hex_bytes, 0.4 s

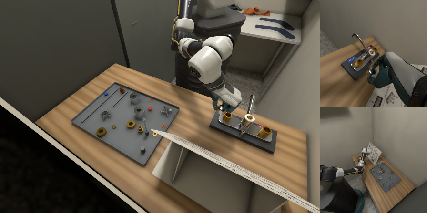R 220 441 355, 0 100 0, 97 0 -24, 16, tips 15 26 124, 15 69 125, 6 45 63, -10 43 56, -22 42 51. Base. Camera 589, -3 76 65, 100 4 0

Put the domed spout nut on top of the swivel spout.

82B92B8007FD8077A4FE2800800800800800800800800800800800800800800800800800800
